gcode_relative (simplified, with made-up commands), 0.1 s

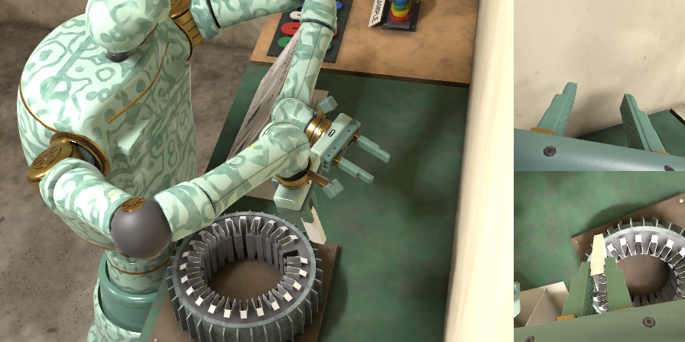R 479 -87 289, 14 19 -97, -3 -98 -19, 14. L 562 69 285, 95 -25 -18, -29 -94 -17, 50. Base. Camera 824 -1023 1448, -30 63 -72, 93 37 -6

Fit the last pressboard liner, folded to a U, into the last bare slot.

T1 G91 G1 X-5.4 Y2.5 Z-6.2 A-0.8 B-0.5 C4.1 S12.0
T2 G91 G1 X8.8 Y20.3 Z-2.4 A-0.3 B2.3 C2.5 S49.6
